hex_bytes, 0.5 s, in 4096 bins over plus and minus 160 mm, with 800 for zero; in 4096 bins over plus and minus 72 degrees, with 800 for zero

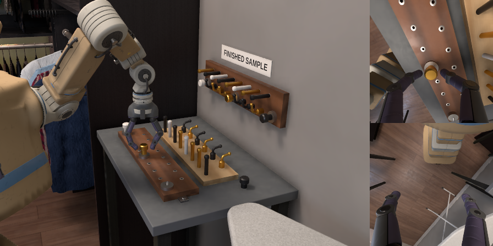R -361 318 514, 0 100 0, 59 0 81, 126, tips 0 -74 146, 0 74 147. L -123 503 1090, 0 100 0, 100 0 7, 36, tips 0 27 146, 0 -26 147. Base. Camera 1423, 0 36 93, 100 -1 0

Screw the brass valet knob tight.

8008008008008008000008008008008008008008058017FE8067FC15BB5E800800800800800800800800800
